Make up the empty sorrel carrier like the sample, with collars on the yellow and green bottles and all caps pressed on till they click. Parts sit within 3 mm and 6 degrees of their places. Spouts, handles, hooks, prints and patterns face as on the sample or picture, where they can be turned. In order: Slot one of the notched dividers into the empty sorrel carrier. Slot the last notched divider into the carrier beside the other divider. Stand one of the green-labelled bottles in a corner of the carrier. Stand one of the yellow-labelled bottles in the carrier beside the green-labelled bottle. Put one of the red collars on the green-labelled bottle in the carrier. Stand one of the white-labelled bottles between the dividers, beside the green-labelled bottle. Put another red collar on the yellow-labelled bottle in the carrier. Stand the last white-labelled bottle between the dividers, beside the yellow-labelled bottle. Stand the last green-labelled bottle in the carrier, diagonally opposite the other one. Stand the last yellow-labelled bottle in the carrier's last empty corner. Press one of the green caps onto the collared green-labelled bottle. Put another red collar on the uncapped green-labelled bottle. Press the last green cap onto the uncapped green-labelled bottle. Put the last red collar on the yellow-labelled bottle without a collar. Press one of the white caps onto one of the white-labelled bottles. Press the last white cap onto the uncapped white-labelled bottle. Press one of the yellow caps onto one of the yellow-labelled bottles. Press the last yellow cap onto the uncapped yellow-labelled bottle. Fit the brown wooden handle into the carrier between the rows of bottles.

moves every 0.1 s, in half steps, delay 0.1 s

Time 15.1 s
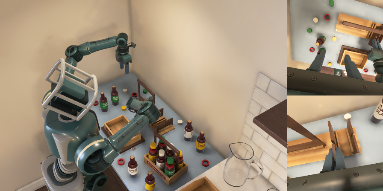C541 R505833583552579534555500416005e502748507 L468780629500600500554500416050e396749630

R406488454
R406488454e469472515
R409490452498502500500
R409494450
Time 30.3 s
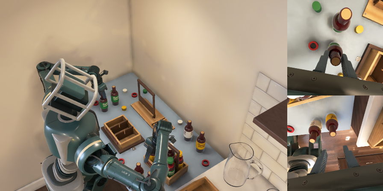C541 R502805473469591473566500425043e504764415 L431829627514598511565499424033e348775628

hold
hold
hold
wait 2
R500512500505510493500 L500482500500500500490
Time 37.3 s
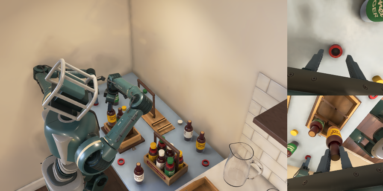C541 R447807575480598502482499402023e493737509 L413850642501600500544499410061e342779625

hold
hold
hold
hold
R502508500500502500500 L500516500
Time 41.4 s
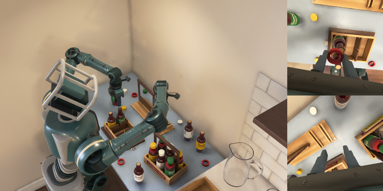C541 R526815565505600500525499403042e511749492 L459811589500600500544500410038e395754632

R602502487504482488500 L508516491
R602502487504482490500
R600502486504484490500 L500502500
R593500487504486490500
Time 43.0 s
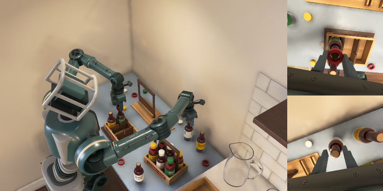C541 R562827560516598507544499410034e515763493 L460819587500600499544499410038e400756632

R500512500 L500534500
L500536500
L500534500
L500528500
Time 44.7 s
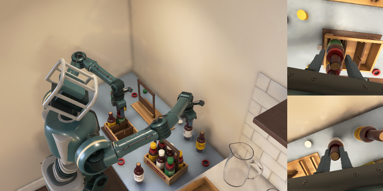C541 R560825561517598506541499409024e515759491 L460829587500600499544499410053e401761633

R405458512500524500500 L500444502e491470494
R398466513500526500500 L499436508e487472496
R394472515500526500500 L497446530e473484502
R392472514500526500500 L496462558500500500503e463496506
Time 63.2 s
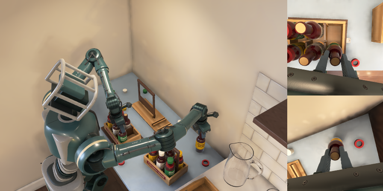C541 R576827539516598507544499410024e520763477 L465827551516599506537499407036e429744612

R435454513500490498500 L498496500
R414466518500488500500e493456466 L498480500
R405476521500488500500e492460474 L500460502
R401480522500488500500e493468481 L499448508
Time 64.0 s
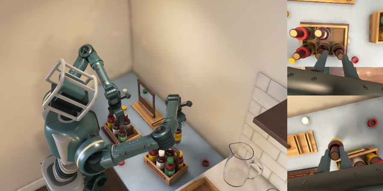C541 R541817546515598510559499419024e518750469 L464814559515599506537499407039e419739616

R401482524500488500500 L476502606499498504504
R401482522500486500500 L476506607499498504500
R401484520500486502500 L478506608499498504500e409534537
R399484522500488502500 L478506608e412532526
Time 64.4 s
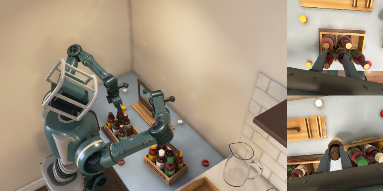C541 R516813552514598511567499426024e515744472 L458814585512599504539499408043e395748630

R399484522500488500500 L478504608499498504504e420534519
R401484522500486500500 L476504607e425536514
R401484522500486500500 L476504606499498504500e434532509
R403484520500488500500 L476506606e447528503
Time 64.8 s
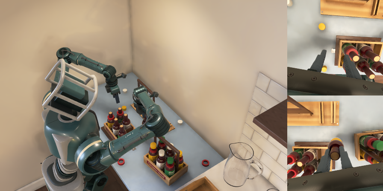C541 R495810557513598513574499433024e510739480 L454815608510599503540499408047e378756634

R412484520502488500500 L478506606501500504503
R431488515 L478504608499498504500
R452492510500496502500 L478504608499498504500
R475494504 L478504608499498504500
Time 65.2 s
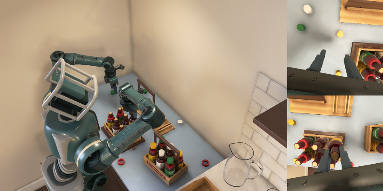C541 R480808560512598514578499437024e507736487 L449816629508600502541499409050e371760634

R494498501500498500500 L478506606
L478506604501498504500e498502500
R500498500 L479510600501498504503e508498501
L483522590500498502500e513506504
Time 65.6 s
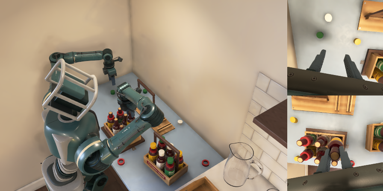C541 R478807560512598514578499438024e506736488 L444818654505600501542499409050e369763634

L485540577500500502500e517508505
L488560557499500504500
L493576539
L497590520500498502500
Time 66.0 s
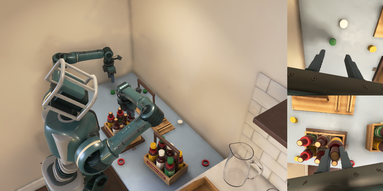C541 R478807561512598514578499438024e506735488 L442828667503600500542499409053e372765635

L499594508500498502500
L500578502
L500556500
L500528498502500500500
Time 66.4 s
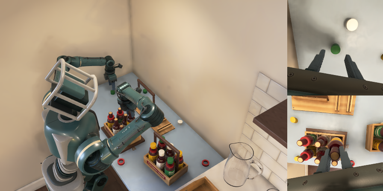C541 R478807561512598514578499438024e506735488 L442846669501600499543499410053e376770636

hold
hold
hold
R500510500 L500516500e510500502
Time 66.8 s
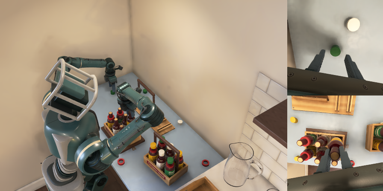C541 R478807561512598514578499438024e506735488 L442848668501600500543500410053e376771636

R502522498e499502506 L500532498e514504500
R502534498 L500538498
R500540500 L500536500498500500488
R498550500 L500528500
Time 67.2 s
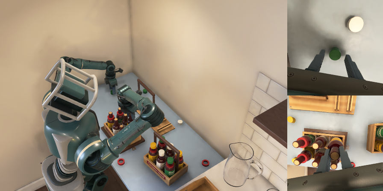C541 R479813560512598514578499438024e506736489 L442855668501600500543499410052e378772636

R498550500 L500518500500500500472
R498544500
R500534500 L500502500
R500524500
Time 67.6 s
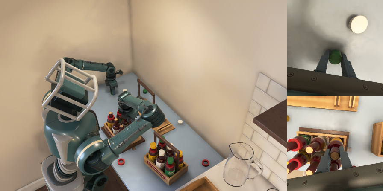C541 R478824560512598514578499438024e507741492 L442858668501600500543499410031e379774636

R500516500
hold
hold
R500498500
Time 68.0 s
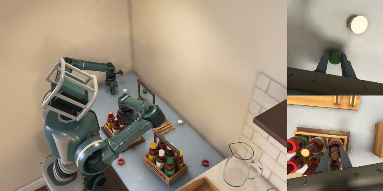C541 R478827560512598514578499438024e508743494 L442858668501600500543499410031e380774636

hold
R500500500500502500512 L500498500
L501482496
R500498500500500500500 L502460488
L510444463
R500498500 L517438438
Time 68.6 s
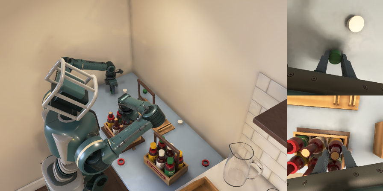C541 R478827561512598514578499437036e508743494 L442854667501600500543499410031e378773636

R500482500 L520440418e479472494
R498464498e492478488 L521444410
R501452492498500500503 L522446406
R503452482498502502507 L524448407
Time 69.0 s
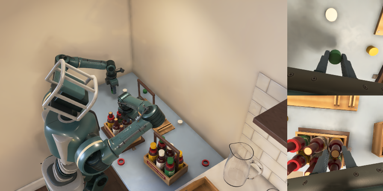C541 R478823560512598514578499437036e507741492 L446841651501600500543500410031e374767635

R507474457493504505500 L524450407
R512496427490506509506 L524448407
R509516408488506510500 L524448407
R502526401486508512506e523508435 L524448407e529468495
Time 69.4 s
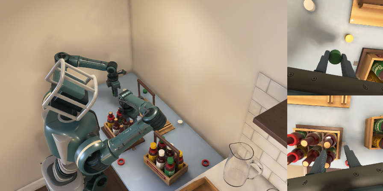C541 R480817549508599508576500435049e511739480 L451828628501600500543500410031e377762635

R482532404486508512500e515506446 L522450408e536464494
R462532410488508512506e511508461 L522450408e542462491
R448534422488508510500e507510483 L524450407
R442538435488508510500e506510503 L524450407
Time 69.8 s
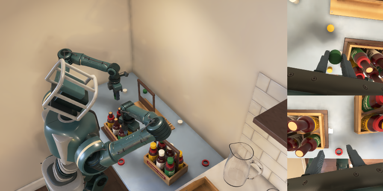C541 R476823531500600500573500431060e513740471 L455819610501600500543500410031e383756634

R447552451488506510500e507520521 L523462413
R458566462488506512500e511534532 L520478420
R470580475488508512500 L516500444
R482586485490508512500 L508518467
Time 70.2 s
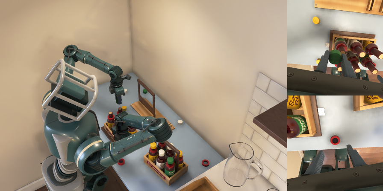C541 R464836518491599490568499427061e516748477 L460810590501600500543500410031e397747629

R491572492492506509500 L502518486
R496550497495504505500
R500526500
hold
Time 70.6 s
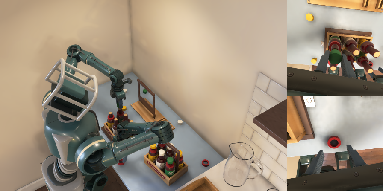C541 R462849517485598486565499424061e518756481 L460813587501600500543499410031e399748629

hold
hold
R500500500
R500502500 L502502502
R500516502 L502512502
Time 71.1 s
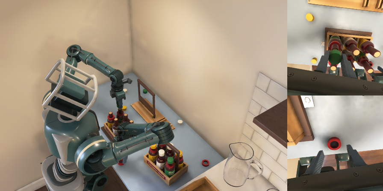C541 R462851517485598486565499424061e518757481 L460813587501600500543499410031e398748629

R500530502 L500522500
R500530502e499514516 L500524500
R500522500500498500489 L500520500
R500518500 L498518500
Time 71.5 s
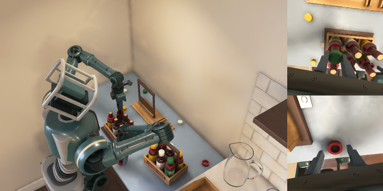C541 R462856517485598486566499425061e518760484 L461817587501600500543499410031e399749630

R500516500500500500475 L500516500
L500516500
L500518500
L500518500
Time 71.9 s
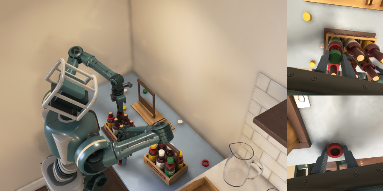C541 R462858517485598486566499425040e518762485 L460821587501600500543499410031e400751630

L500516500
R500500500500500500495 L500516500
L500522500
L498524502
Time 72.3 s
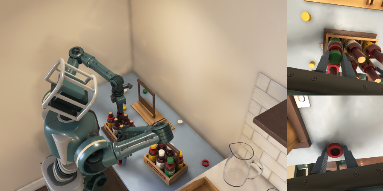C541 R462858517485598486566499425040e518762485 L461823587501600500543499410031e401752630

L498522502
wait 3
R502500502
R504500503
hold
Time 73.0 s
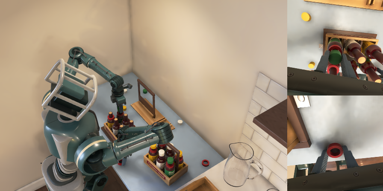C541 R462858517485598486566499425040e518762485 L461823587502600500543499410030e400752630

hold
hold
R500484502 L498510502500500500500
R500464502500502500500 L500502500500500500513
R500438502500506500500 L500500500
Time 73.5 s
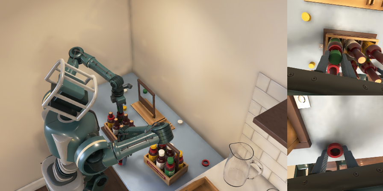C541 R462857517485598486566499425040e518761485 L461823587502600500543499410030e400752630

R500420502500510500500
R501410506500512500500e490444464
R501410516500512500500e487446471 L500496500
R501412533500510500500e484456485 L500482502
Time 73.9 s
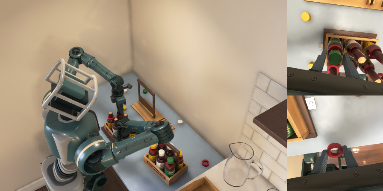C541 R463841518484598487561499421040e517751477 L461823587502600500543499410043e400752630

R500418547498510500500e484464501 L499464504e488480496
R502426561498512502500e483472519 L499458518500500498500
R502436571500512502500e481476531 L496464538503500496503
R503444580500512500500 L491480567503500494500
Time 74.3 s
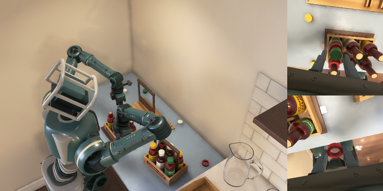C541 R463821529483598488553499415040e512741479 L460816590503600500543499410043e395749630

R502450582500510500500 L489496591503500492500
R503464578502510500500 L486508605503500492500
R503482567502508500500 L488514607505500493500
R503504545500506500500 L488514606505498493500e448524505
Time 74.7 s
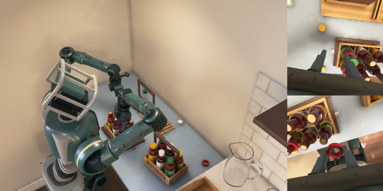C541 R464812544482598489547499412040e509740487 L458814607507600502543499410046e385754633

R502518525500504500500 L491512604505500493500
R500516510 L501512602505500493503
L514514598503500492500
R500502500 L535514593503500492500
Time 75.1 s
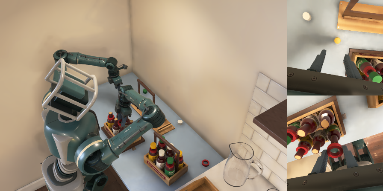C541 R464814551482598490544499410040e508741492 L457817629513599505543499410049e375759634

L552514586505500493500
L571514575505500493500e563494500
L584514567506500491500e580492497
L591512562506500491503
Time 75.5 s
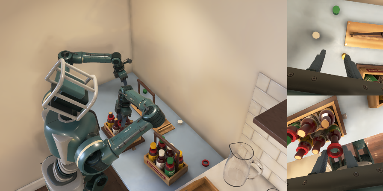C541 R464814551482598490544499410040e508742492 L470821650519598508543499410049e388760635

L591514560506500491500
L586518555505500493500
L579526550503500492500
L568540542504500490500
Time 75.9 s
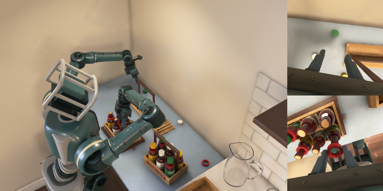C541 R464814551482598490544499410040e508742492 L486824661523597510543499410052e402763633

L556558532503498492500
L539574521503498492500e545542485
L527582511503500492500e528544491
L513572504503500492500e512538498
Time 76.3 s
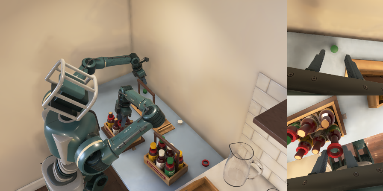C541 R464814551482598490544499410040e508742492 L498836669528595512544499410052e415772629

L506554501e505524497
L502528498502500498500e500510498
hold
hold
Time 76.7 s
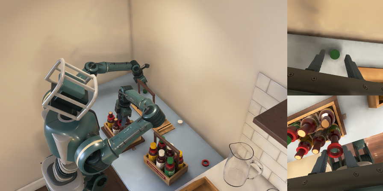C541 R464814551482598490544499410040e508741492 L499847669531594514544499410052e417778628

hold
hold
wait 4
R500510498 L502516500
R500520498 L502532500
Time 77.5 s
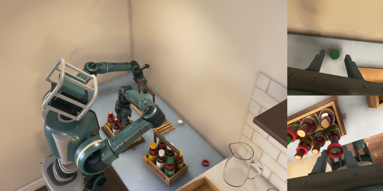C541 R464815551482598490544499410040e508742492 L499847669531594514544499410052e417778628

R500524500 L500542498
R498522500 L500538500500500500488
R498522500500500498500 L500528500
R500526500 L502518500500500498474
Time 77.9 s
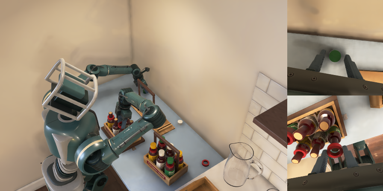C541 R464819551482598490544499410040e508744494 L500856669531594514544499410042e419783627

R500532500e499510508
R500538500e501512508 L498502500500500500500
R502534500e503514509 L498502500
R500528500e503512507
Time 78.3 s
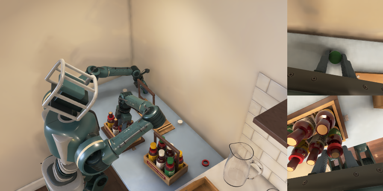C541 R464826551483598490544499410040e508746495 L500857669532594514544499410030e419784627

R500518500e501508504
R500510500e500504502
hold
hold
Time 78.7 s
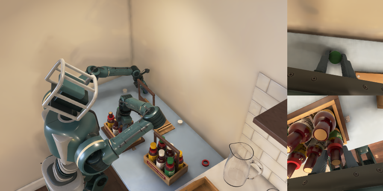C541 R464830551483598490544499410040e509748496 L500857669532594514544499410030e419784627

hold
R500500500500500500513 L500482500
L500458502500498500500
L500428502e486456510
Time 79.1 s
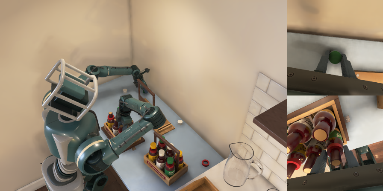C541 R464830551482598490544499410047e509748496 L500855669532594514544499410030e418783627

R500496500 L500410502500496500500e487444506
R500482500 L500398502
R500462500 L500396500500496500500
R502444500 L500394500500494500500
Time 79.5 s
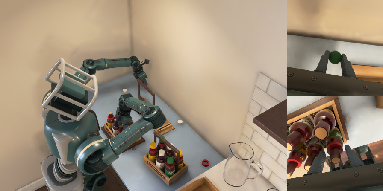C541 R464827551483598490544499410053e509747496 L500835670532594515546499411030e416773629

R508436499500502498500 L500394500
R533448497503504496500 L499394496500496500500e499452494
R562466494503508496503 L498400489500496500500e495450491
R589486491503510494500 L492414472500496500500e485452495
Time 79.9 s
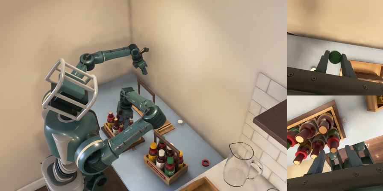C541 R471815550484598492541499409055e509742488 L499809669531594517549499413030e414760628

R603500489501510492500e518502454 L487432455
R607506490501510492500e517506458 L482452438500496502500
R607506490503510492500e517510460 L478470423
R608508488503510492500e514514464 L476488411498496500500
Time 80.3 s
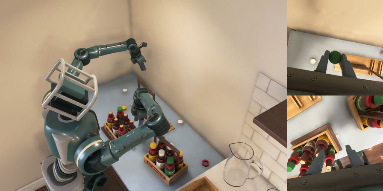C541 R491815548488599494535499406056e512742481 L496798658530594518551499414030e408753628

R608506488503512492503e511512469 L472496402498496500500
R606506487501512492500 L470500400500496500500
R606506483501510492500 L473500398500496500500
R605508477502510490500 L473502398498496502500
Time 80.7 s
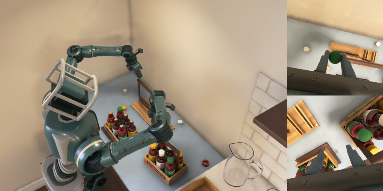C541 R514817545493600497527499404059e515745474 L490797637530593519554500416030e399748629

R604508471502512490500 L473500398498496502500
R602506462501512492500 L473500398498496500500e495478491
R599506456501510492500 L473500398498496500500e500472488
R595506451502510490500 L473500396500496502500
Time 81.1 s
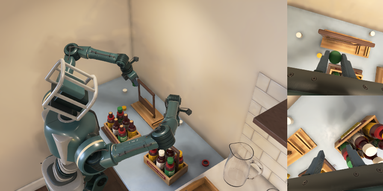C541 R536818538498600498519499402059e517749468 L483797615530594520557499418030e396744628

R593506451502510490503 L471500396500496502500
R594506449501512492500 L473500398498496500500
R594506447501512492500e503512482 L472502400498496500500
R592508449501510492500e504512488 L472500400500496500500e532464467
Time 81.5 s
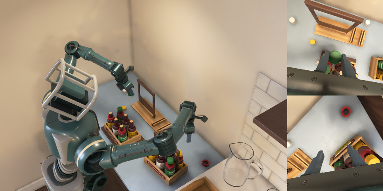C541 R559820525505600499509499400062e519753461 L476797590529594521560499420030e400737624

R590512450501510492500e505516495 L473500398500496500500e537460462
R580526457501510492500 L473500398498494502500e542460456
R567544463499510492500 L472504400
R549562474499508492500 L474512404500496500500
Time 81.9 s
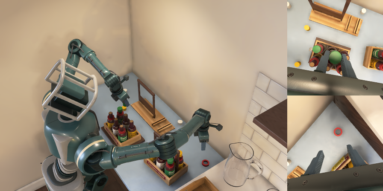C541 R576825515510599499502499400062e520758461 L470798569527594521562500422030e409729614

R533578483499508492500 L476524413500496500500
R518590491499510492500 L481542430498496500500
R507592497501510492500 L486558451
R502576500501506494500 L492558472498498500500e539504472
